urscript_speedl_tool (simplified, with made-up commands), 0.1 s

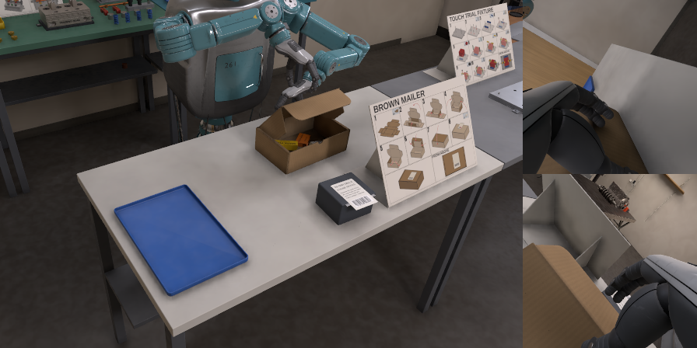R 160 658 1326, 13 99 -10, 77 -17 -62, 64, tips 15 8 125, 21 86 126, 4 86 125. L 142 840 1438, -8 94 -33, 84 24 48, 73, tips 15 -3 124, 21 -91 125, 3 -90 125. Base. Camera 905, 4 60 80, 100 -6 0

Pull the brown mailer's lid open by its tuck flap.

right: speedl(in_tool([-0.099, 0.003, -0.044, -0.03, 0.11, -0.69]), a=5)
right: rq_move(85)
right: set_thumb([0.000, 0.000, 0.000])
right: set_index([0.000, 0.000, 0.000])
right: set_middle([0.000, 0.000, 0.000])
left: speedl(in_tool([0.000, 0.000, 0.000, 0.00, 0.00, 0.00]), a=5)
left: rq_move(62)
left: set_thumb([0.000, 0.000, 0.000])
left: set_index([0.000, 0.000, 0.000])
left: set_middle([0.000, 0.000, 0.000])
set_base([0.000, 0.000, 0.00])
